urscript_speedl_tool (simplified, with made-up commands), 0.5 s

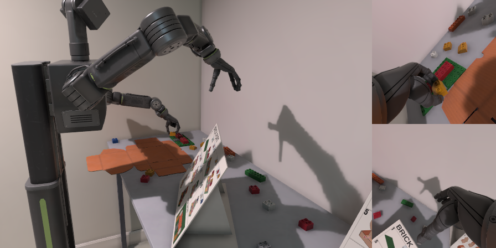R 140 161 1057, 0 100 0, 97 0 26, 81, tips 13 -10 103, 18 89 104, 3 90 105, -11 90 102, -24 88 86. L -81 506 1615, 0 100 0, -98 -1 -20, 27, tips 12 -18 104, 20 -57 105, 5 -57 105, -9 -36 47, -18 -35 43. Base. Camera 570, 0 27 96, 100 0 0

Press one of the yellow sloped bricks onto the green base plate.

right: speedl(in_tool([0.000, 0.000, 0.000, 0.00, 0.00, 0.00]), a=5)
right: rq_move(0)
right: set_thumb([0.000, 0.000, 0.000])
right: set_index([0.000, 0.000, 0.000])
right: set_middle([0.000, 0.000, 0.000])
right: set_ring([0.000, 0.000, 0.000])
right: set_little([0.000, 0.000, 0.000])
left: speedl(in_tool([-0.055, -0.015, 0.002, 0.01, -0.01, -1.20]), a=5)
left: rq_move(217)
left: set_thumb([0.000, 0.000, 0.000])
left: set_index([0.000, 0.000, 0.000])
left: set_middle([0.000, 0.000, 0.000])
left: set_ring([0.000, 0.000, 0.000])
left: set_little([0.000, 0.000, 0.000])
set_base([0.000, 0.000, 0.000])
